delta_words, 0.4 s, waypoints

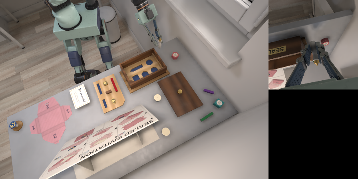R 69 672 575, 39 74 -54, 84 -5 54, 19. Base. Camera 748, -9 92 39, 100 9 0

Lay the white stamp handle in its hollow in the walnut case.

R left 16 up 48 near 18 tipaway 12 cw 10 tipright 3 close 8
